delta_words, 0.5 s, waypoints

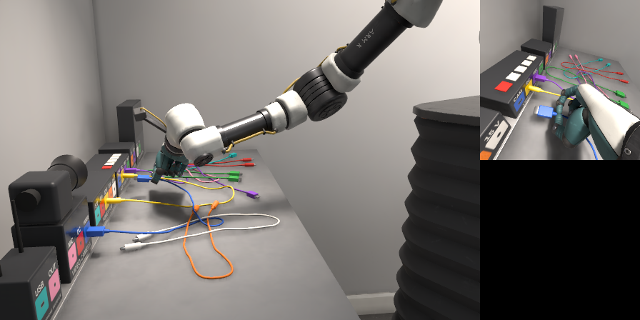R -215 315 934, -43 90 1, 1 0 100, 0, tips 19 36 106, 23 50 108, 6 45 63, -10 43 56, -22 42 51. Base. Camera 1132, 0 26 96, 100 0 0

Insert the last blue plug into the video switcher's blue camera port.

R left 27 away 4 cw 6 tipright 4t499507497i498494496m500500500r500500500l500500500
